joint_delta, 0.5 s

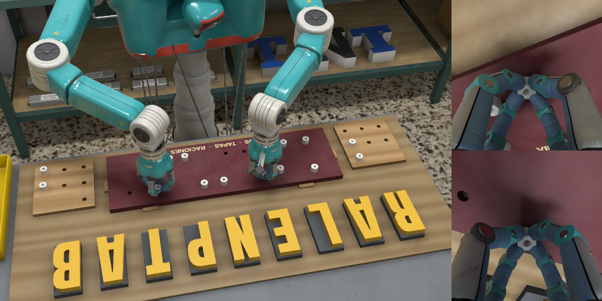R joints 75 43 -76 77 86 -81 -15, 540 -215 46, 0 -1 -100, 46 89 0, 9, tips 0 -11 121, 11 0 122, 0 11 123, -11 0 122. L joints 83 14 -75 47 -95 83 -24, 564 55 43, 0 1 -100, 30 -95 -1, 10, tips 0 11 122, 11 0 122, 0 -12 122, -12 0 123. Torso joints 470. Base. Camera 1440 -298 1115, -66 19 -73, 28 96 0

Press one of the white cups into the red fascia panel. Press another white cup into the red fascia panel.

R498500500499500501498491t500531473i458500454m500458452r541500456 L500500500500500500500490t500476483i468500474m499535471r536500470 B500500500
